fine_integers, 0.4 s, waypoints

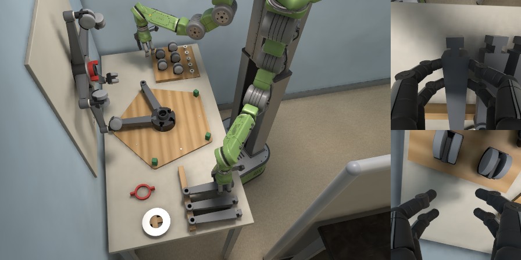R 343 -492 103, 0 0 -100, -1 100 0, 61, tips 19 -38 146, 18 39 146, -18 39 146, -18 -38 146. L 418 400 43, 0 0 -100, 33 95 0, 33, tips 19 24 145, 18 -26 146, -18 -23 146, -18 24 146. Base. Camera 803 806 1259, -30 -48 -82, -86 52 1
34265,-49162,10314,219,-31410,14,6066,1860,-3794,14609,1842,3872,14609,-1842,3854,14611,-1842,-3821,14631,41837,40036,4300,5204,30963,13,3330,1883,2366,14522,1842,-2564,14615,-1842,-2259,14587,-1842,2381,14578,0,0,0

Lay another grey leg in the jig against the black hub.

34249,-49207,10281,220,-31413,0,6042,1864,-3785,14612,1842,3854,14612,-1842,3827,14610,-1842,-3796,14627,44991,25873,8129,-2056,31357,35,1859,1893,-1803,12043,1842,3044,10459,-1842,3037,10565,-1842,-3036,10517,5,-2,0
